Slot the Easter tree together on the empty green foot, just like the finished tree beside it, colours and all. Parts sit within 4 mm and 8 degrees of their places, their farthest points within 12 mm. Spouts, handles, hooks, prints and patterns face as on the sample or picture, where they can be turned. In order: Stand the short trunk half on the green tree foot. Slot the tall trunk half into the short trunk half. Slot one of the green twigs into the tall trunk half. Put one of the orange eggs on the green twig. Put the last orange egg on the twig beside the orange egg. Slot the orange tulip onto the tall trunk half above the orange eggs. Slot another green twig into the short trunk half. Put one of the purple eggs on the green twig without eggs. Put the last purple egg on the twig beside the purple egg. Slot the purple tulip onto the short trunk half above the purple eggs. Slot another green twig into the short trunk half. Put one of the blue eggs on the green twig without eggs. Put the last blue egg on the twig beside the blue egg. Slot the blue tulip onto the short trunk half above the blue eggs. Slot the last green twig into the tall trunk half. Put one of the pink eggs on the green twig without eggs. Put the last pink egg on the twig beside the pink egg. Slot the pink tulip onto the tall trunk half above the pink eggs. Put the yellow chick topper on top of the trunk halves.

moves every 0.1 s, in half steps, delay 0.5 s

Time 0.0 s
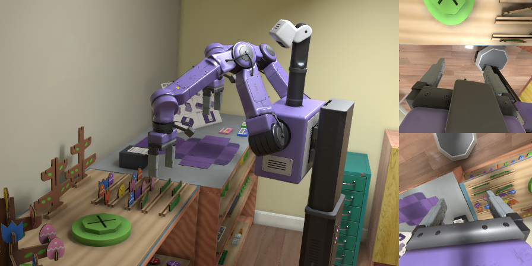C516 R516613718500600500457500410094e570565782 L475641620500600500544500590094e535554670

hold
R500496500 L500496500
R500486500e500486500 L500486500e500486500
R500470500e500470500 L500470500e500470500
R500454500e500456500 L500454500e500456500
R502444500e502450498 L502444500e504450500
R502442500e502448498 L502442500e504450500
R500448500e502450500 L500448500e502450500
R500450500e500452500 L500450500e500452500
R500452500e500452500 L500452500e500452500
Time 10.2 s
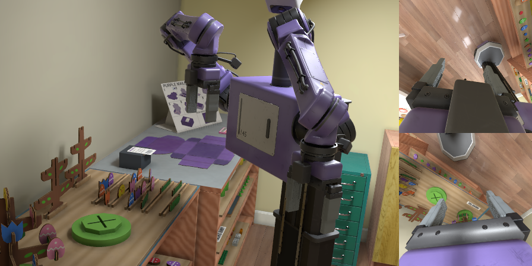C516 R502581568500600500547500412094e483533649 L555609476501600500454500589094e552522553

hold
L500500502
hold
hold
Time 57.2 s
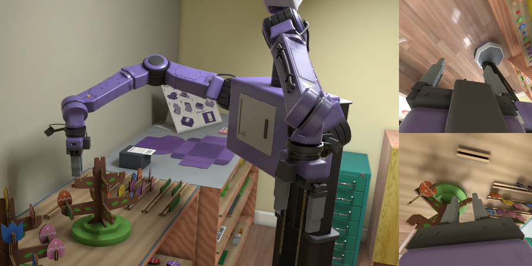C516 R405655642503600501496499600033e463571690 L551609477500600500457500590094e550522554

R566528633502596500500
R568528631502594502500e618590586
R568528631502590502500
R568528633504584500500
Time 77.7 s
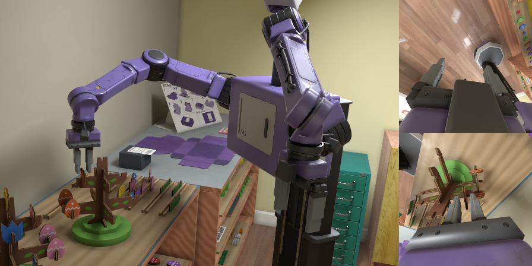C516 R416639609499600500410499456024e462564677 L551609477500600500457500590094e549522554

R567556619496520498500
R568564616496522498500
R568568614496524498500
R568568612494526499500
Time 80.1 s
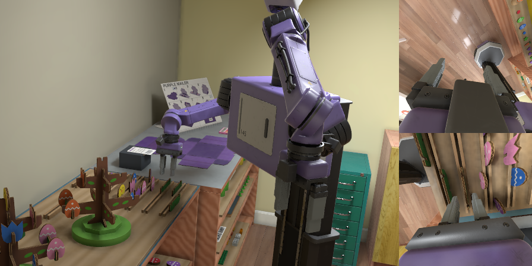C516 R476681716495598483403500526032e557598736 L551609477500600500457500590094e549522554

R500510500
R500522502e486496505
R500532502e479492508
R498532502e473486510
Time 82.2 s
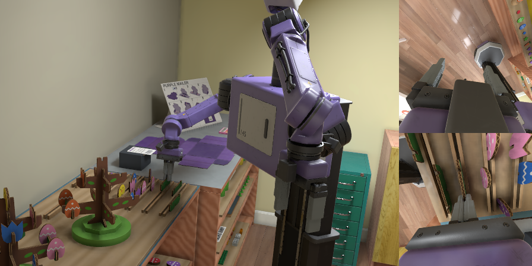C516 R476685716495598483404500527005e551591739 L551609477500600500457500590094e549522554

R416454387502542500500
R416454389500544502500
R416454389500546502500
R416454389500546502500
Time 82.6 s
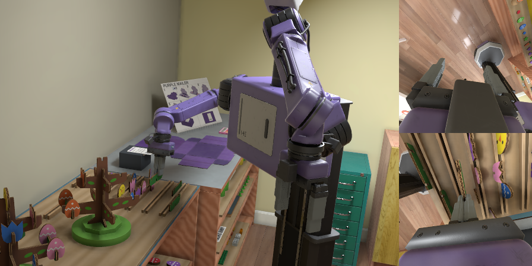C516 R466676702495599485408501539005e541592741 L551609477500600500457500590094e549522554

R416454387498544502500
R418454389498538502500
R420456395498534502500
R432466410498524502500
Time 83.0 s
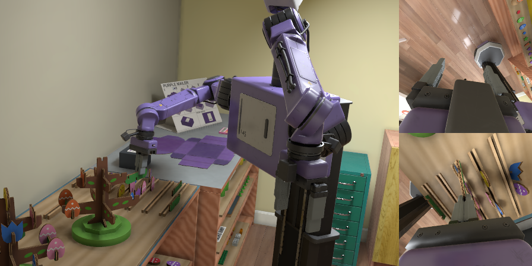C516 R450667681491599488421500562005e517594740 L551609477500600500457500590094e549522554

R445480426498518502500
R463506449498510502500
R475524468498508502500
R489530487498504500500
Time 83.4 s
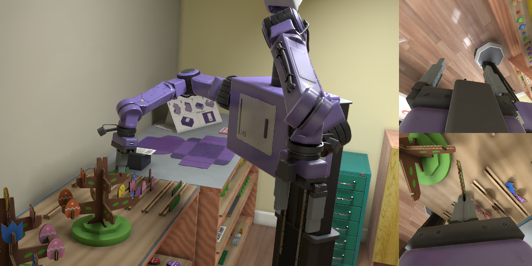C516 R434659660487599492442500581005e491586730 L551609477500600500457500590094e549522554

R496522496
R500512500
hold
hold
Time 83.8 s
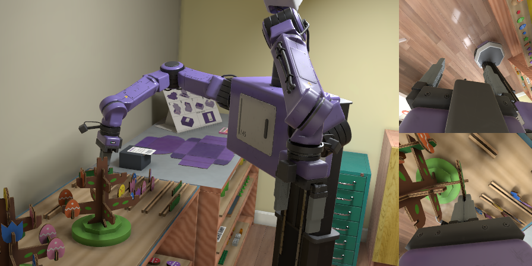C516 R423654645485599493453499588005e476579716 L551609477500600500457500590094e549522554

hold
R500508500500500502500
R498516502498500502500
R498520502
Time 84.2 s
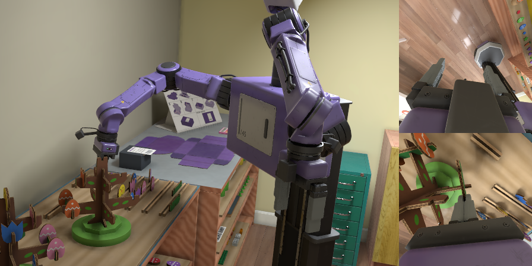C516 R422659643485599493454500589005e474580714 L551609477500600500457500590094e549522554

R500518502
R500516500
R500516498
R502514500
R500514500
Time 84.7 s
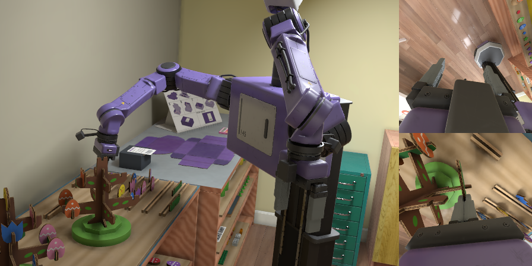C516 R422660643484598492454500589005e474580714 L551609477500600500457500590094e549522554

hold
hold
hold
R500508500
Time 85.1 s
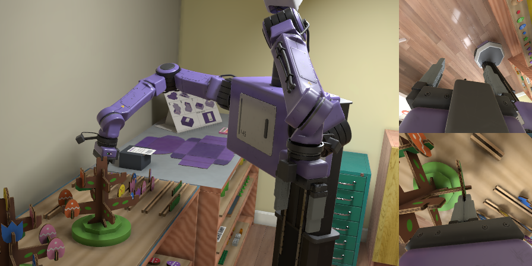C516 R421663643484598492454500589005e474581714 L551609477500600500457500590094e549522554

R500512500500500498500
R500516500
R500516500
R502518500
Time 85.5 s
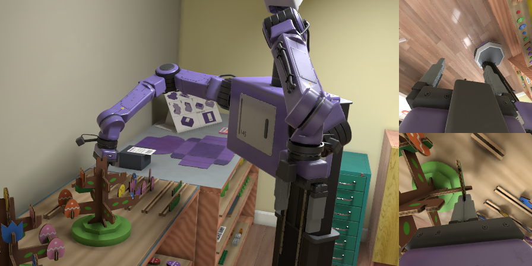C516 R421665643484598492454500589005e473581713 L551609477500600500457500590094e549522554

R502518500
R502516498
R502514498
hold
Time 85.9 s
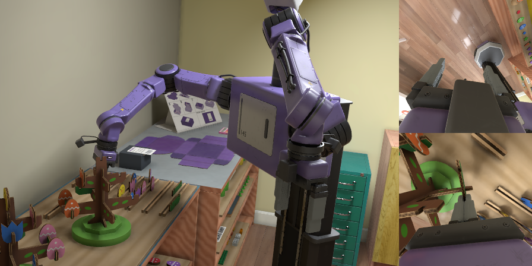C516 R421666643484598491454501589005e473582713 L551609477500600500457500590094e549522554

hold
R502504498
R502502500
hold
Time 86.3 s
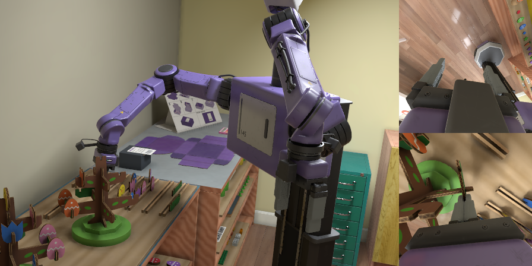C516 R421669643484598492454500589005e472582712 L551609477500600500457500590094e549522554

hold
hold
R500500500500500500500
hold
hold
hold
R500500500500500500513
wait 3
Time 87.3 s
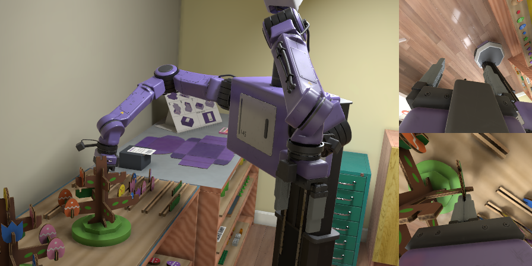C516 R422669643484598492454500589005e472582712 L551609477500600500457500590094e550522554

R500494500
R500482498
R500466502500498498500
R501450516502494498500
R500450540504488498514
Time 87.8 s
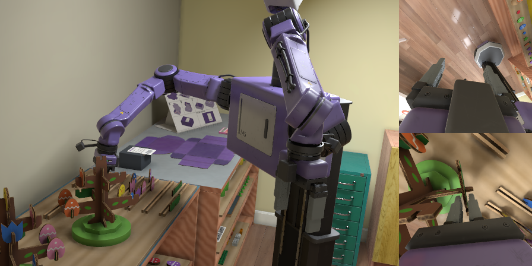C516 R421669643484598492454500589018e472582712 L551609477500600500457500590094e550522554

R499472576506480497500
R497502609508470495500
R497522631508460495500
R496530639509454493500
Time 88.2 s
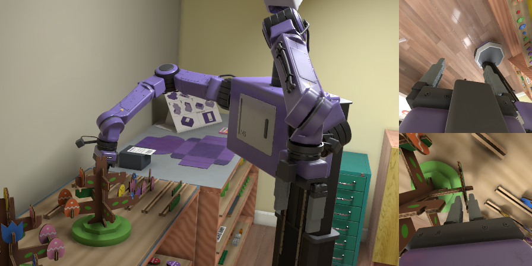C516 R421665643485598491453501589018e473582713 L551609477500600500457500590094e549522554

R496534641511448493500
R496532641511446493500
R498532641509446491500
R498530639509450491500
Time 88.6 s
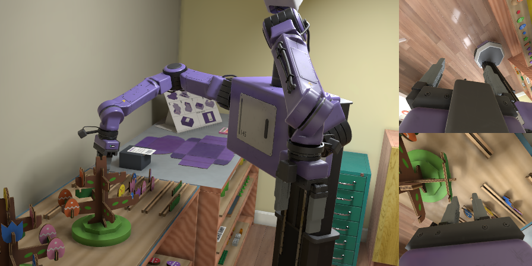C516 R421661658488599493441498581032e480581721 L551609477500600500457500590094e549522554

R496530635507456493500
R497530621506466495500
R496530595504476496500
R497526562504486498500
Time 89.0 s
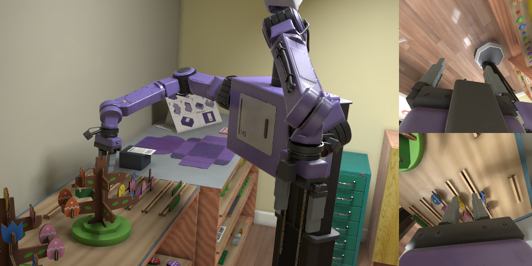C516 R420667685494600496418497557032e490586729 L551609477500600500457500590094e550522554

R497520530
R501514510502498500500
R500508502
hold
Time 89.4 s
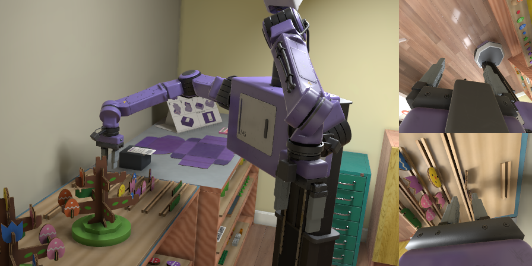C516 R420673709499600499406500533032e495589733 L551609477500600500457500590094e550522554

hold
hold
R500512498
R500524498498500500500
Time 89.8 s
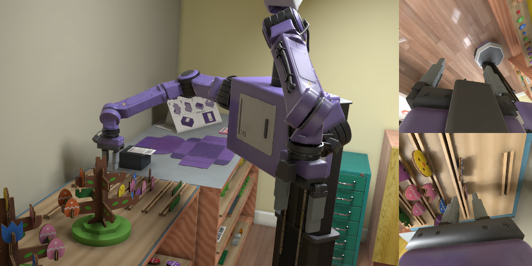C516 R419677715500600500404500529032e495589732 L551609477500600500457500590094e550522554

R500538498
R500540498
R500532500
R500520500
R500510500
